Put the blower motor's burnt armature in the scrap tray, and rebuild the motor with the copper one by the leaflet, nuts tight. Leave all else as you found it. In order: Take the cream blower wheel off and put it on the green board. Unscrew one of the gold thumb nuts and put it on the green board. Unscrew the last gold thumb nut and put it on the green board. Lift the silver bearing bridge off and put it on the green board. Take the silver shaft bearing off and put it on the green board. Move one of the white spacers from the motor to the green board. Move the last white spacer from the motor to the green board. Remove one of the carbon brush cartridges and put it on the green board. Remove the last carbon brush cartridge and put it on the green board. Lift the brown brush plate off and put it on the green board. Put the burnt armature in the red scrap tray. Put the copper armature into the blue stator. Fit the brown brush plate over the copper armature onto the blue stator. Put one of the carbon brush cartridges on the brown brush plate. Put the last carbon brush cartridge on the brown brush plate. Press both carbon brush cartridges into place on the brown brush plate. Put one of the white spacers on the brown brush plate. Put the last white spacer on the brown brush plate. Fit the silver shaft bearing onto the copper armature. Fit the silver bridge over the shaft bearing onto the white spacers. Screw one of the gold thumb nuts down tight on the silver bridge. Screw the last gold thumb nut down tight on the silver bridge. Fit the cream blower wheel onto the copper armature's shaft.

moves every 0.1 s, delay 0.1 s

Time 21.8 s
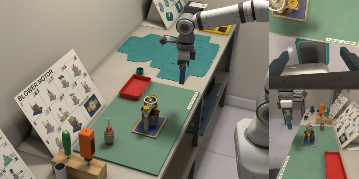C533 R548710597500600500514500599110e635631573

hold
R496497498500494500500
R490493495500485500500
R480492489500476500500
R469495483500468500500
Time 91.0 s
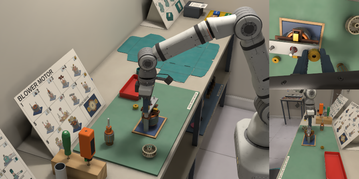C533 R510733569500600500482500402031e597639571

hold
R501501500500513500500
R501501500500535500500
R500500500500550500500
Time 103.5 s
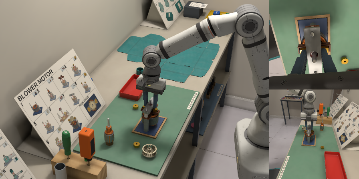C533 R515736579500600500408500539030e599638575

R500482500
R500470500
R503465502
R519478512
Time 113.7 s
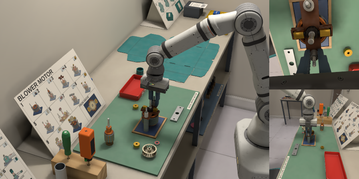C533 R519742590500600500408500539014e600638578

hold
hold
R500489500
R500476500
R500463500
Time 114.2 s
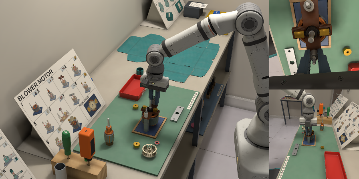C533 R519737590500600500408500539014e602637578

R502460502
R512482515
R523510529
R525531534
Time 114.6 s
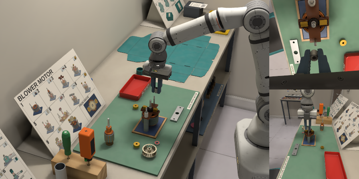C533 R523728594500600500408500539014e607636577

R522540529
R516547521
R511550514
R506546507
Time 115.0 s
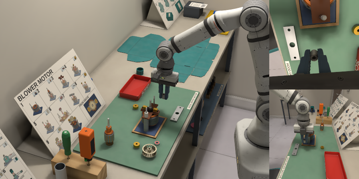C533 R531746605500600500408500539014e606636582

R502538502
R500527500
R500516500
R500507500
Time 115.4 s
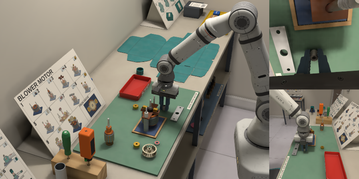C533 R532761606500600500408500539014e598640585

hold
hold
R500501500500500500514
hold
hold
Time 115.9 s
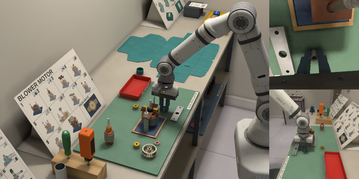C533 R532762606500600500408500539019e597640585

hold
R501493499
R501482500
R500468500
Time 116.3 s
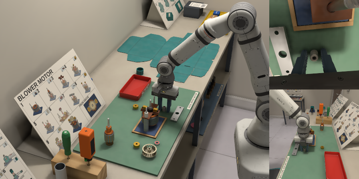C533 R532761606500600500408500539028e598640585

R500456500
R496449494
R491448484
R483453472
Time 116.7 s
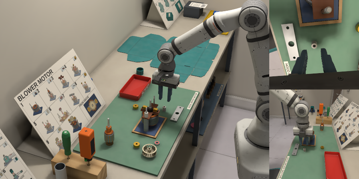C533 R531744605500600500408500539028e607636582

R477460462
R473469455
R472476451
R471484450
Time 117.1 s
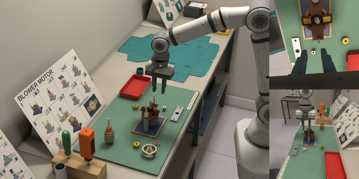C533 R521725587500600501408500539028e607636575

R471495450
R477513462
R489533482
R497541496
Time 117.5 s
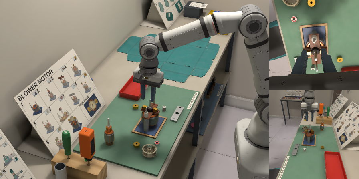C533 R511726569501600501408500539028e598639571

R500537500
R500527500
R501517501
R501509501500500500472
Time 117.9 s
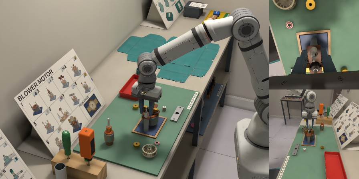C533 R510739569500600500408500539028e594641571

hold
hold
hold
R500500500
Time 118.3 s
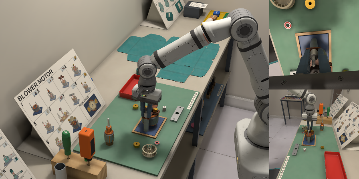C533 R511742569500600500408500539015e593641571

hold
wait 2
R500489500
R500476500
R500463500
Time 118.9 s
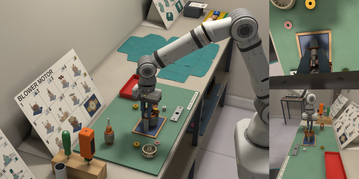C533 R511739569500600500408500539014e595640571

R496460500
R477479496
R458506493
R451531492
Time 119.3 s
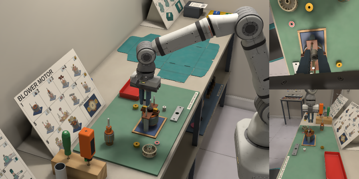C533 R504727568500600500408500539014e590643571

R457542493
R468550495
R479555496
R490550498
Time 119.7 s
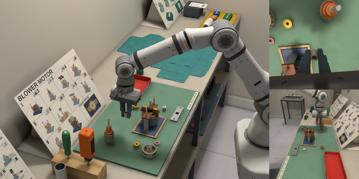C533 R489743566501600500408501539014e576652570

R497541499
R500528500
R501517500
R501507500
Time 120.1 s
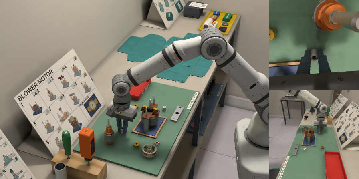C533 R486760565501600500408500539014e568658569

hold
hold
R500501500500500500514
hold
hold
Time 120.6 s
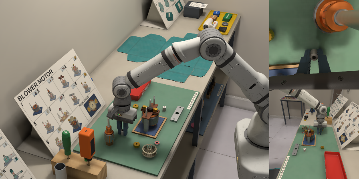C533 R486762565500600500408500539014e568659569

hold
hold
hold
R500493500
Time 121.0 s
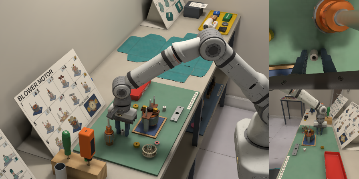C533 R486762565500600500408500539028e568659569

R500482500
R500468500
R500456500
R503449501500505500496
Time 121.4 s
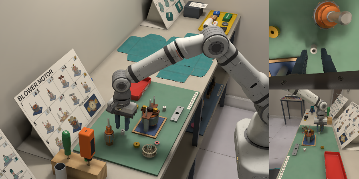C533 R486750565500600500408500539028e572655569

R508446502500515500500
R517449506500527500500
R527456510500537500500
R535466513500543500500
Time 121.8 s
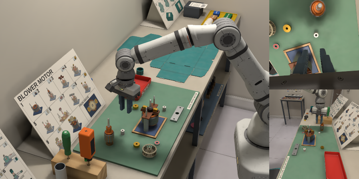C533 R493728568500600500429500570024e583647571

R540476514500545500500
R542487515499546500500
R542496515499547500500
R538508514500547499500
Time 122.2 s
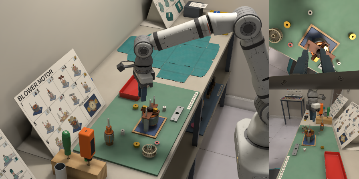C533 R511722574499600500490500599024e601638573

R533521512500546499500
R522531508500535499500
R510536504500517500500
R502533500
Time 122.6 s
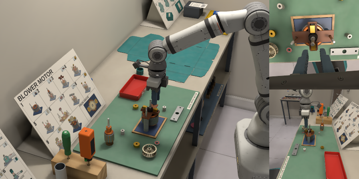C533 R521732578500600500537500593024e606636574

R500523500
R500512500500500500476
R500504500
hold
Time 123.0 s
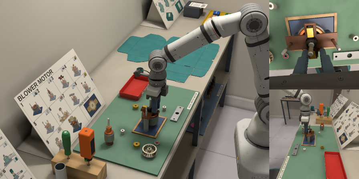C533 R520740578500600500539500592021e603637574

hold
hold
hold
R501498501
R500494500
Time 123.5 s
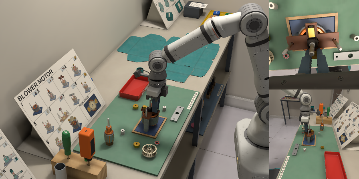C533 R520740577499600500539500592011e603637574

R500488499
R500484499
R499486499
R500493500
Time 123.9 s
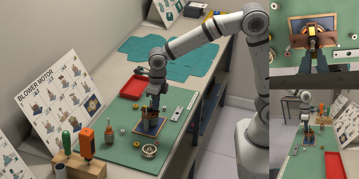C533 R520735577500600500539500592011e605636574

hold
R500500500
hold
R500495500
R500487500
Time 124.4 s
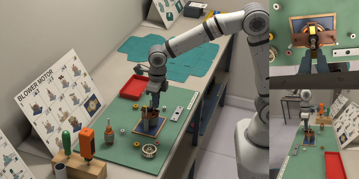C533 R520734577500600500539500592011e605636574

R500477500
R500469500
R509479496
R524506490
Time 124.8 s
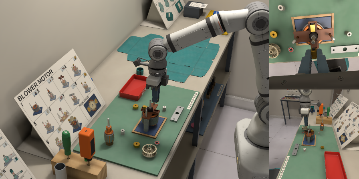C533 R520725577500600500539500592011e608635573

R532529486
R532541486
R527546489
R520549492
